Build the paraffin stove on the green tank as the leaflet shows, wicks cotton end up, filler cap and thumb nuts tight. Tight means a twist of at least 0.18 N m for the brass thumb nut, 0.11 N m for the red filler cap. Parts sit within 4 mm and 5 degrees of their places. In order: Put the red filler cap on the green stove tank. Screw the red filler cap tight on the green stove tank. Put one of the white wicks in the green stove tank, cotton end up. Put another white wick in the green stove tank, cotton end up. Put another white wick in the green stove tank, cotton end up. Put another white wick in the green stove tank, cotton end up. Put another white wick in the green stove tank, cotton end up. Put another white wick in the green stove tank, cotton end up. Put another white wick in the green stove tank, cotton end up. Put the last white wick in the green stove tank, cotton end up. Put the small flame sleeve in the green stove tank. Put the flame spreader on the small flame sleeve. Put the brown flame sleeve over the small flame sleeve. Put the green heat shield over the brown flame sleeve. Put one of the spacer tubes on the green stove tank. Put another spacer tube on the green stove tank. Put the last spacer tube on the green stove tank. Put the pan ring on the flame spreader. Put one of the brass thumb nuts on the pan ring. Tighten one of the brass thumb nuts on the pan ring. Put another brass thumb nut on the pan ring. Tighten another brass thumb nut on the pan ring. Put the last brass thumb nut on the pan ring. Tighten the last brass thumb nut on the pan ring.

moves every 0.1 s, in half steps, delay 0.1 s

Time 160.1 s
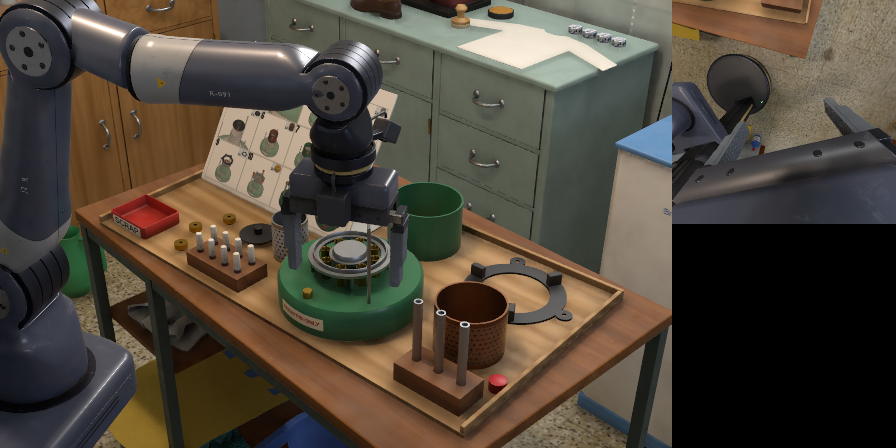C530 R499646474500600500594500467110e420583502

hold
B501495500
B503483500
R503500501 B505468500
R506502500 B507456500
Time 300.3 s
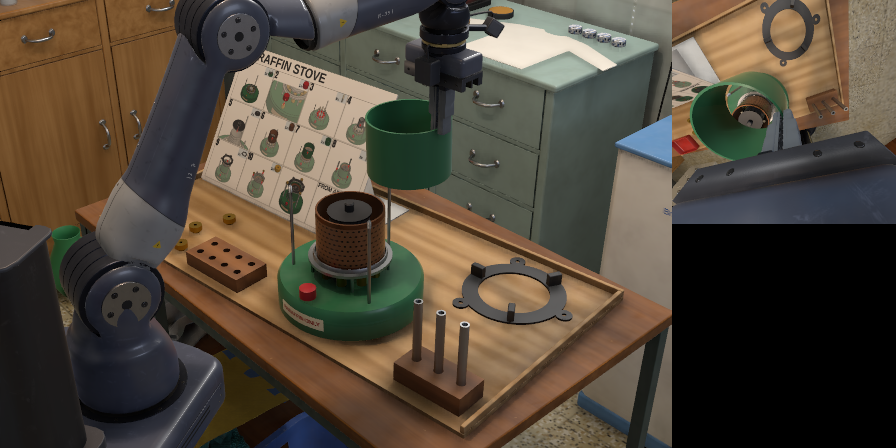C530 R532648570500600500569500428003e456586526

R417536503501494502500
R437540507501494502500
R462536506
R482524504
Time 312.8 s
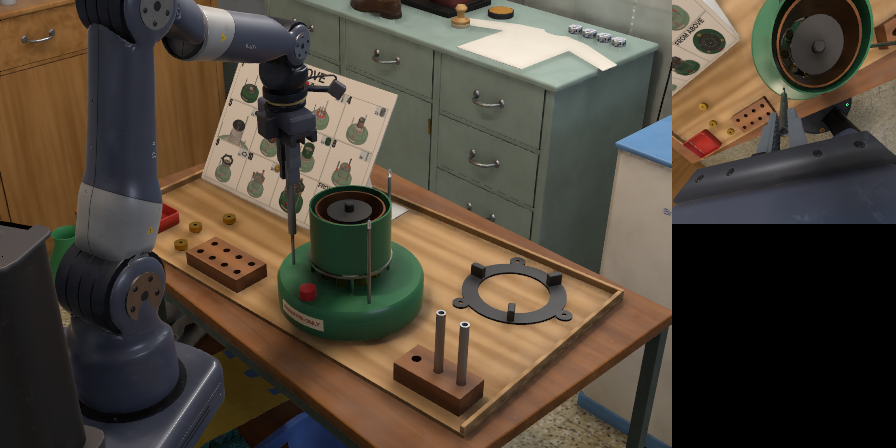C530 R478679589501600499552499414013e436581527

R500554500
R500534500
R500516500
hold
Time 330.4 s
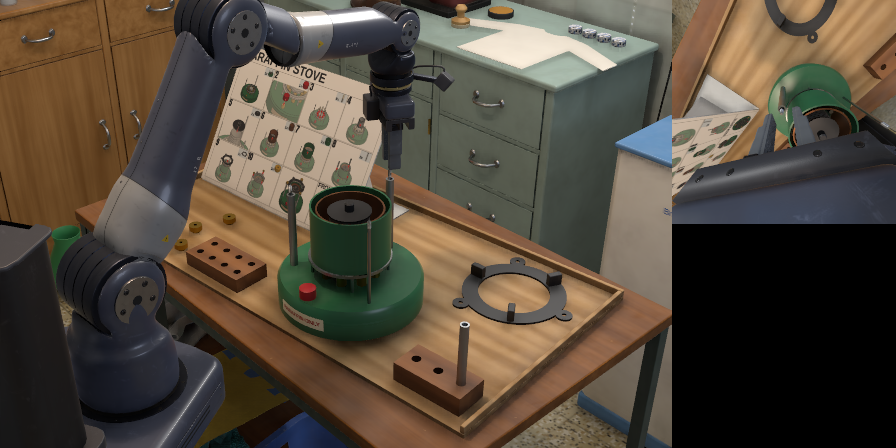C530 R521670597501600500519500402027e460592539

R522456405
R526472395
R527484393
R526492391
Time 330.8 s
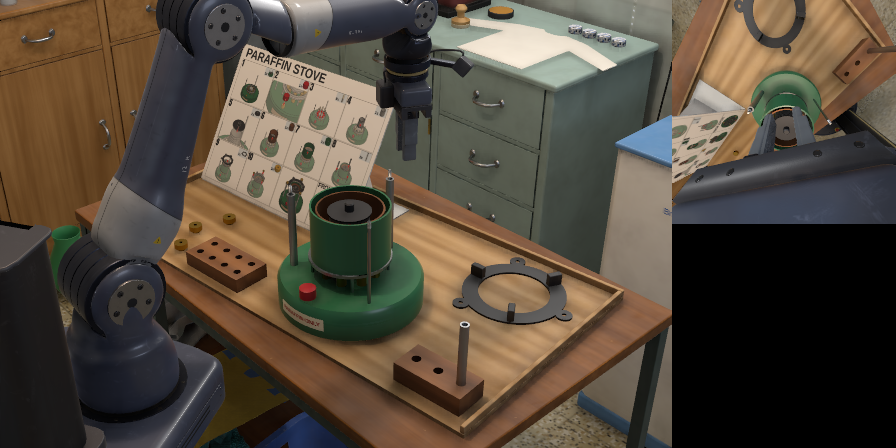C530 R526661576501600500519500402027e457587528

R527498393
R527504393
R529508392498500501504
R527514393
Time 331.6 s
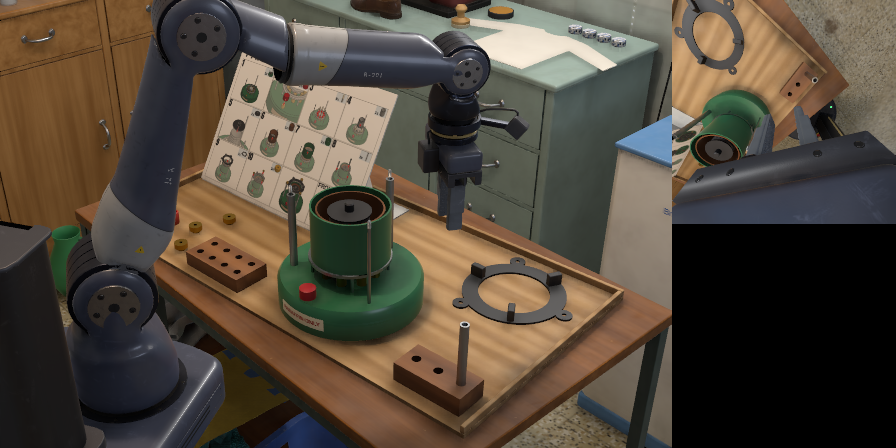C530 R538666532500600500519500402031e458585514

R519576433
R512582458500500500503
R504580480
R500560494499500498495
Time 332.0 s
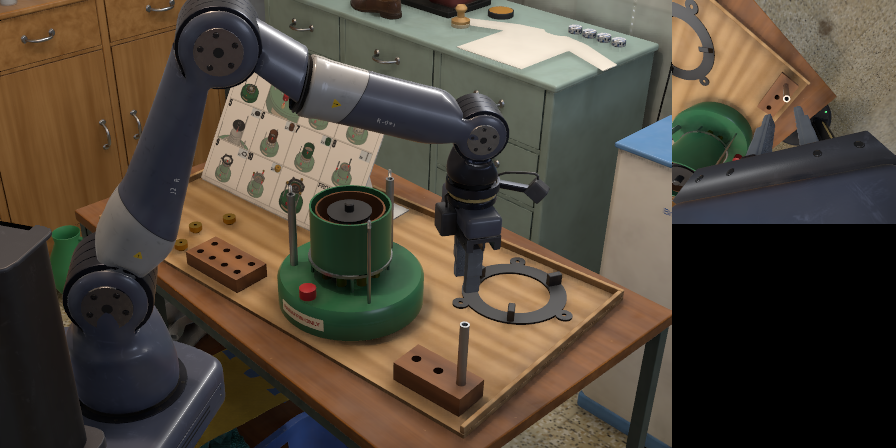C530 R542684517499600501520501402034e467589510

R499536498
R498514501
R498504501
hold
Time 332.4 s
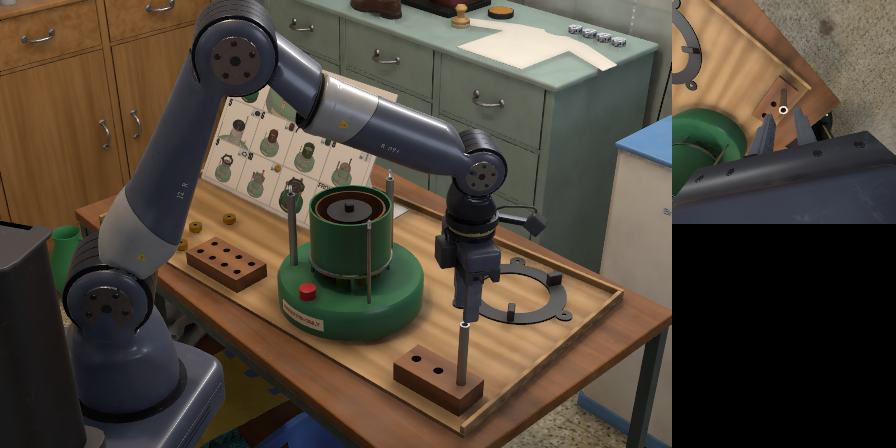C530 R542692516500600500520500402028e469590510

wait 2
R498512501498500501500
R499528503
R499538503
R500540500500502500500
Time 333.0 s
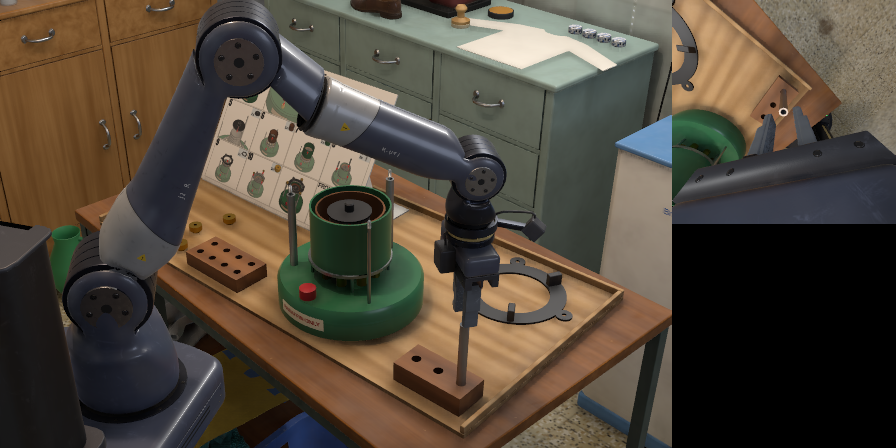C530 R542696517500600499520499402028e471591511

R498540501
R498534501
R500526500
R500518500
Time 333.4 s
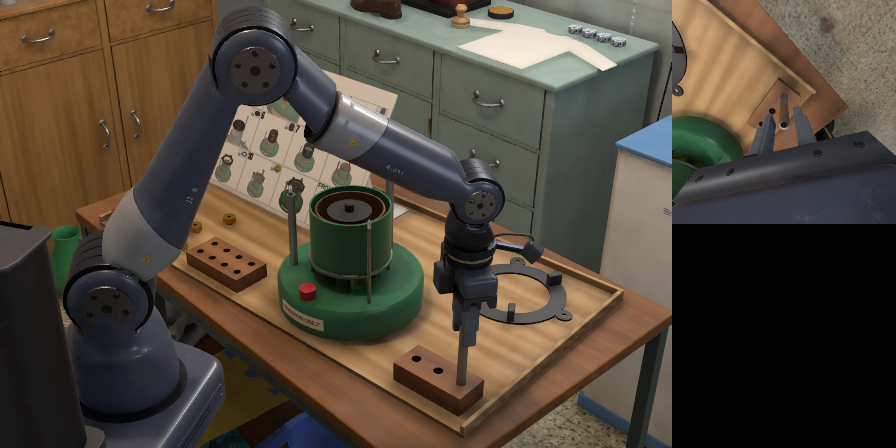C530 R542703517500600499519499402028e474594511

R497510499
hold
hold
R500498500500500500472
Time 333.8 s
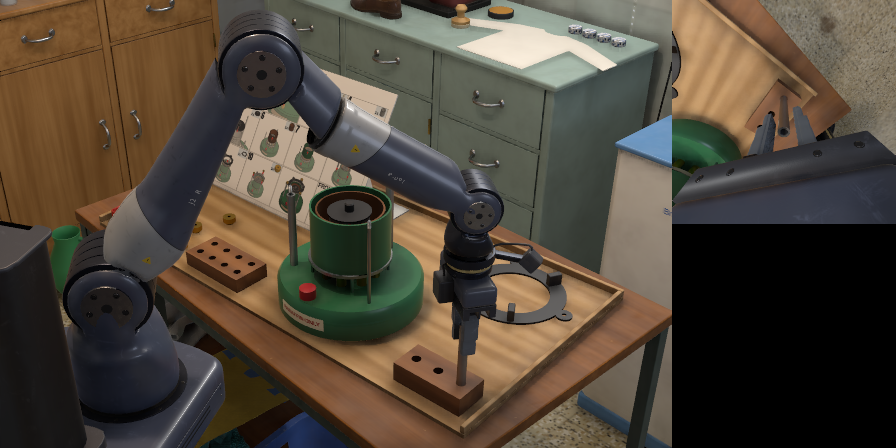C530 R542706517500600499519499402028e476594511

hold
hold
hold
hold
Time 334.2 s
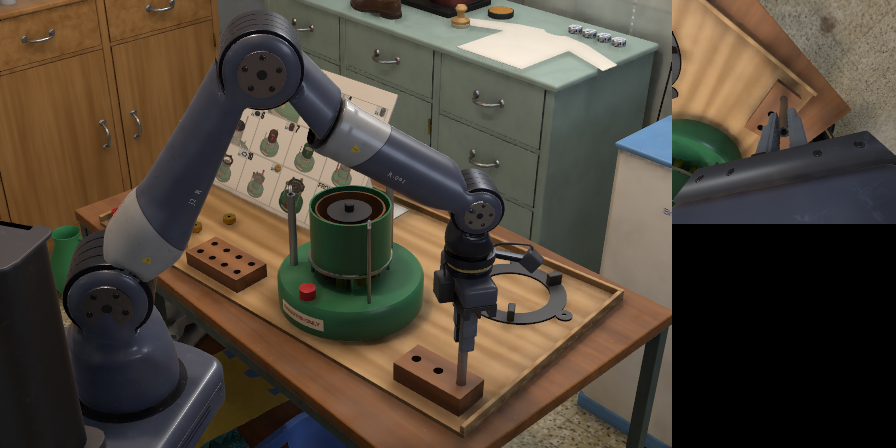C530 R542706517500600499519499402014e476595511

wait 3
R498482501
R498462501
R498440501
R498424501
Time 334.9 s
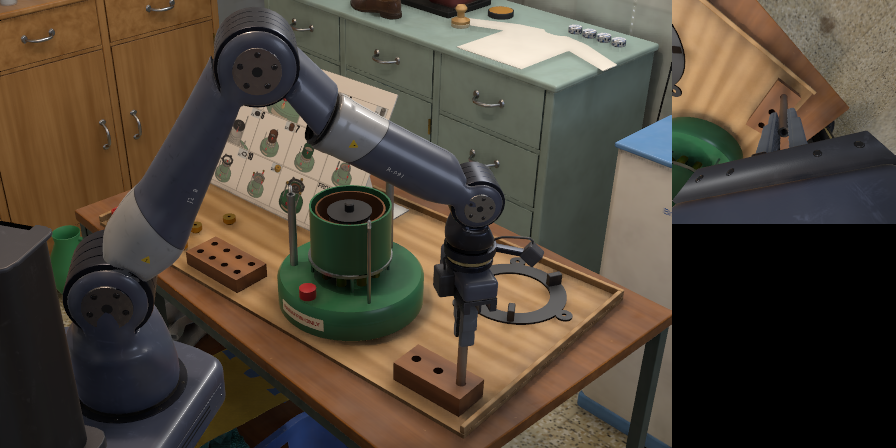C530 R542702517500600499519499402013e474593511

R494410506500498500500
R488400514
R479398526500498500500
R472404536500496500500
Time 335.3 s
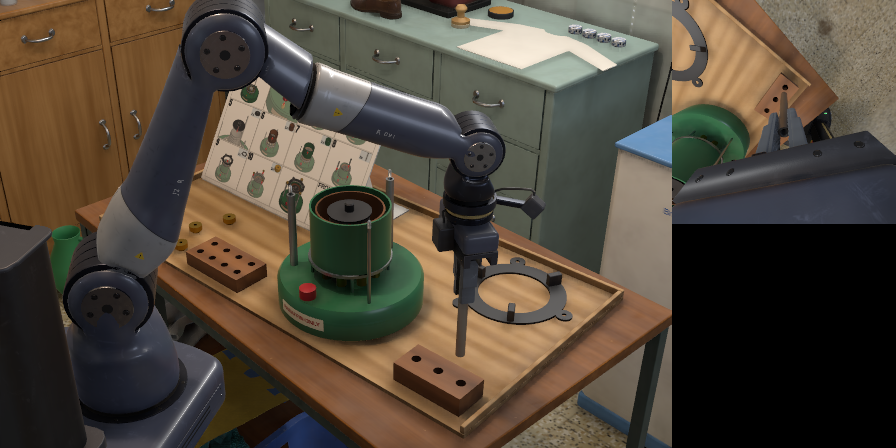C530 R540683518500600499520499402013e464588511

R463406548500496500500
R458414553501496502500
R455420556501496502500
R452424561500496500500
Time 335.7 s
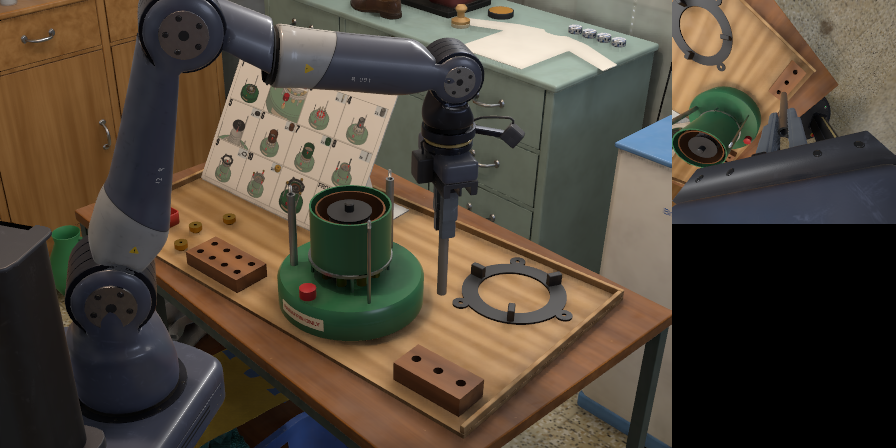C530 R533662528500600499522499403013e453583512

R449428564500496500500
R447432569503496501500
R445442572503496501500
R442454575500496500500
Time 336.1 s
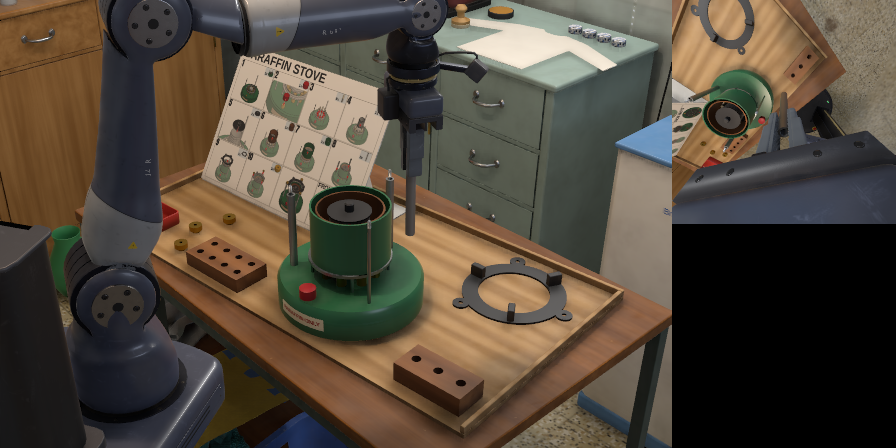C530 R522646542500600499525499403013e443580513

R447478569
R455504556503498501500
R473520534
R491524511
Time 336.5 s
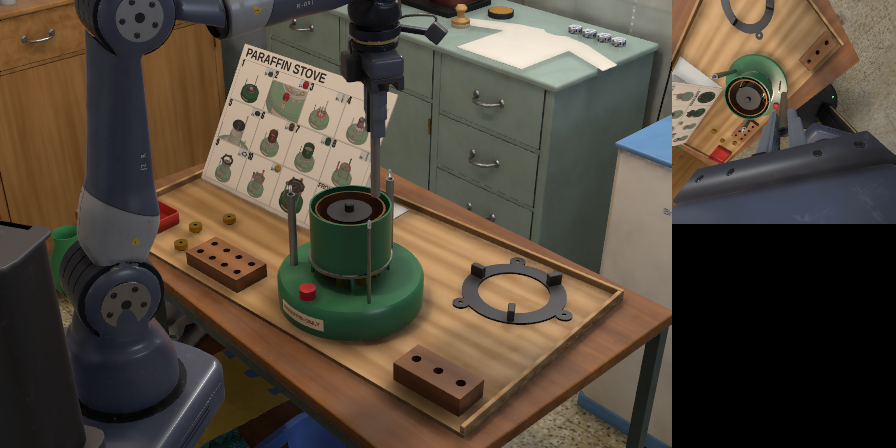C530 R510642558500600500528500404013e437579515

R499516503500500500500
hold
R500500500
hold
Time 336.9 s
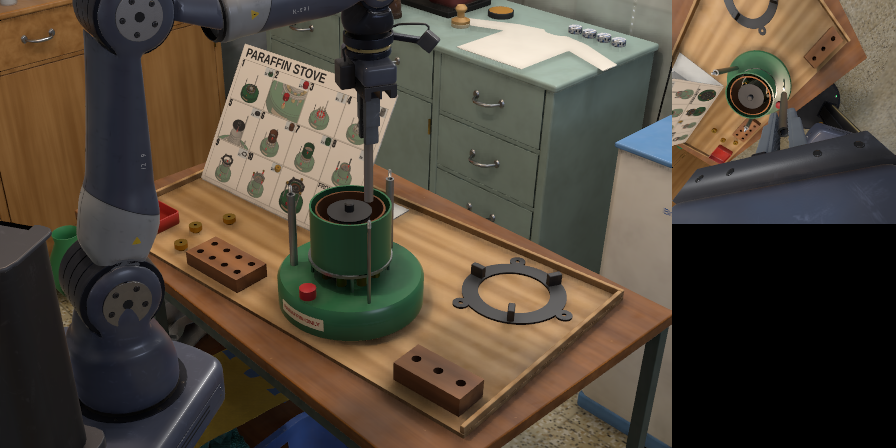C530 R509644559500600500528500404013e437579515

hold
R500516500
R500532500
R502536499
R502536499
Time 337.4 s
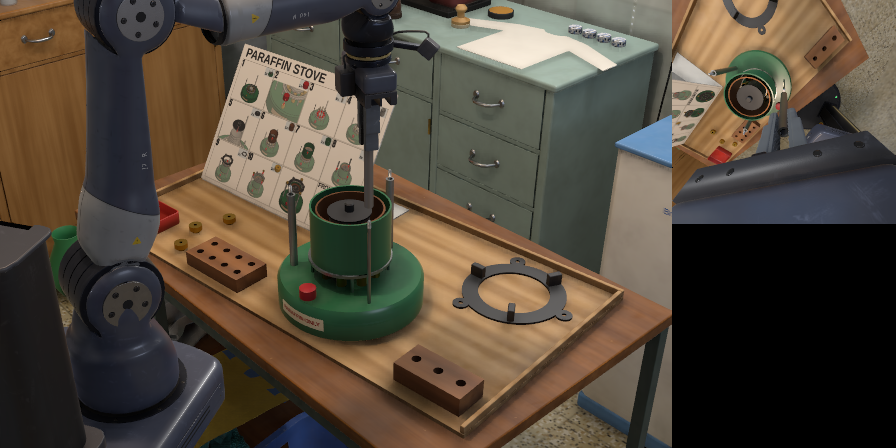C530 R509648559500600500528500404013e438579515

R500532500
R499530498
R499534498
R500546500
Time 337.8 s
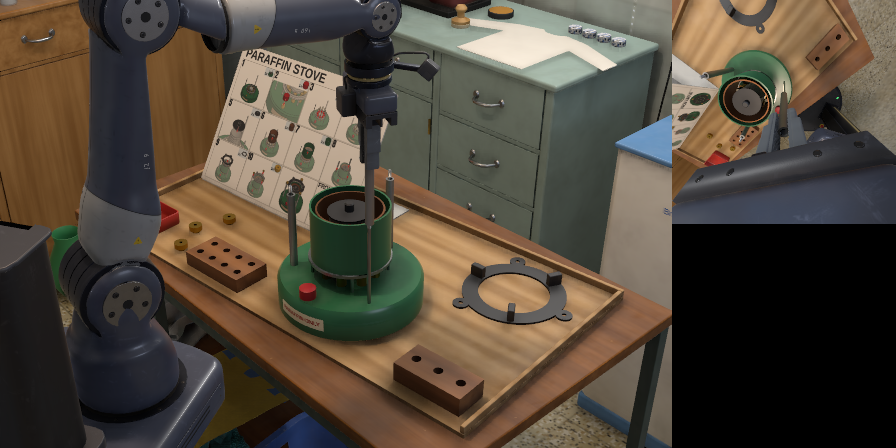C530 R510655559500600500528500404013e439579516

R500564500
R500578500
R500584500
R500584500
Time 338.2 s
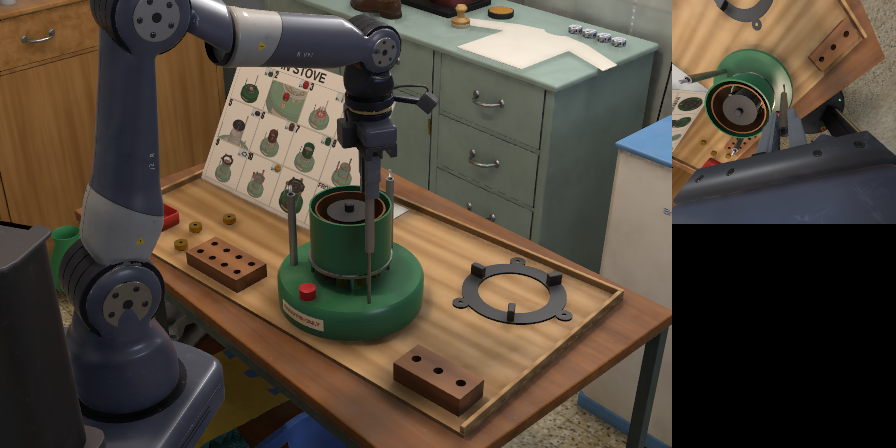C530 R510669559500600500528500404013e442580518

R499580498
R499574498
R500554500
R500532500
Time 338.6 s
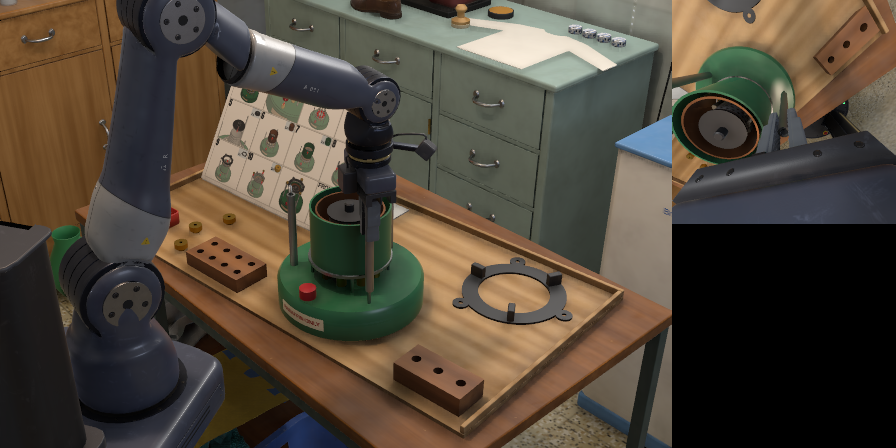C530 R510689559500600500528500404013e450583523

R499514498
hold
hold
R500500500500500500514
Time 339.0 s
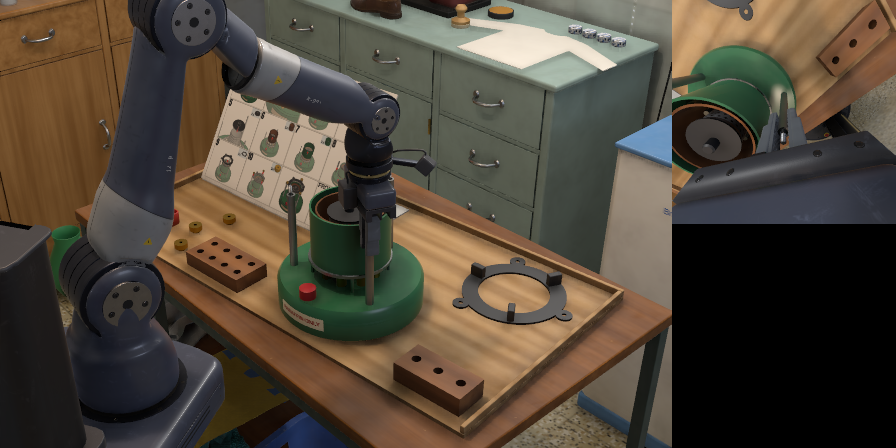C530 R510692559500600500528500404013e451584523

R500500500500500500509
hold
hold
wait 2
R499482498
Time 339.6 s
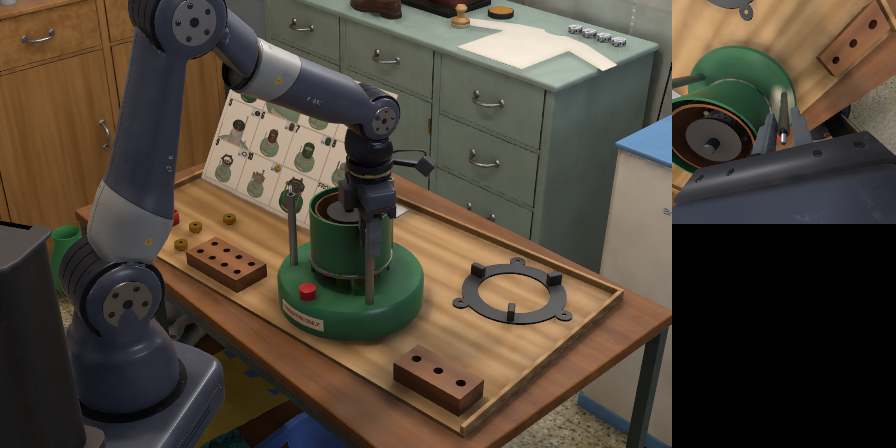C530 R510692559500600500528500404022e451584523

R500462500
R500432500500498500500
R500408500498496501500
R502396499500492500500
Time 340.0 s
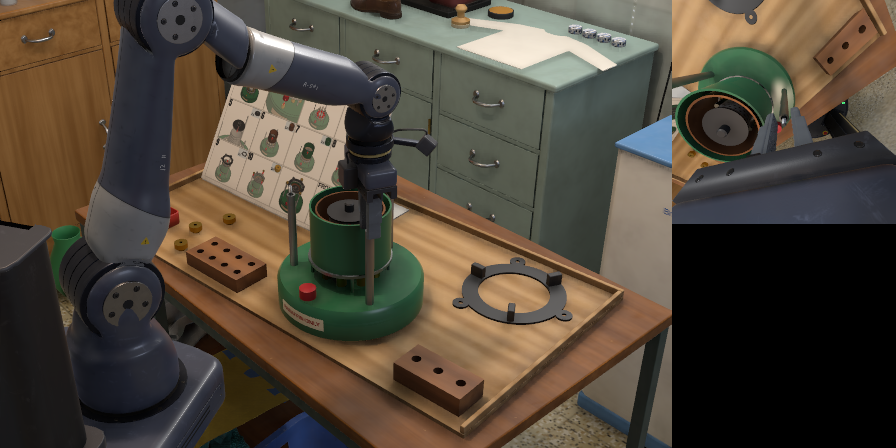C530 R510678559500600500529500404022e445581520

R508394499500488500505
R517394501500484500500
R524396503500482500497
R535400504499482503500
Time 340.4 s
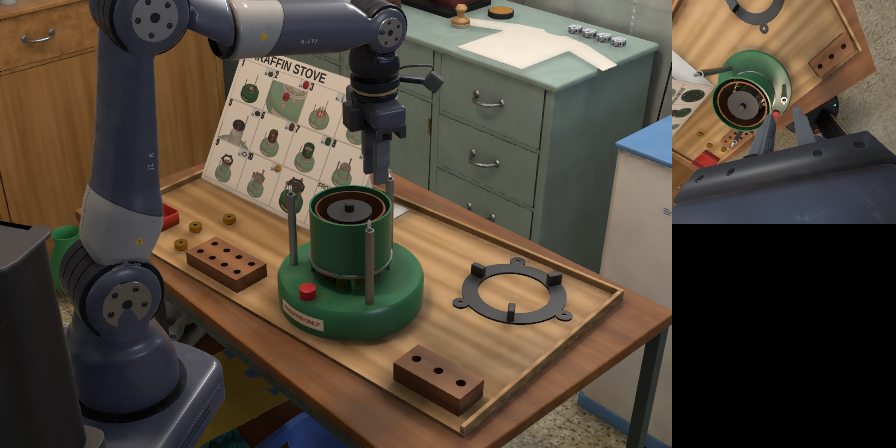C530 R513654559501600500540500408026e441580517

R546404506499480503500
R561414508500478500500
R576430509500478500500
R592456511500478500500
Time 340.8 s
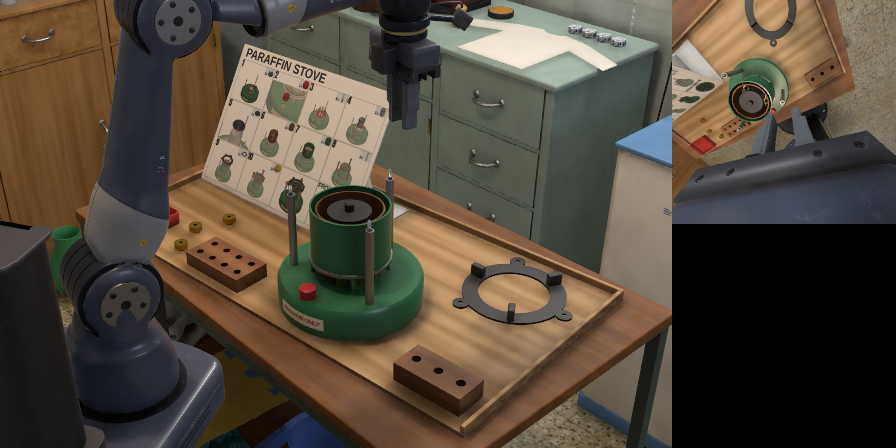C530 R524637561500600500552500415024e448582520

R601488514500476500500
R600522512500474500505
R592552511499474498503
R579574511499474498500
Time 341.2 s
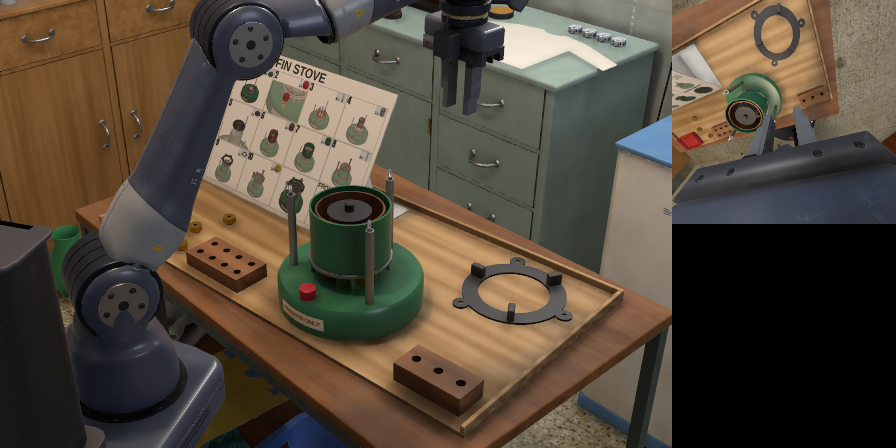C530 R545636563500600500567500426028e467592527

R566586509499476498500
R554594506500476500500
R545598504500474500500
R537602505501476497500
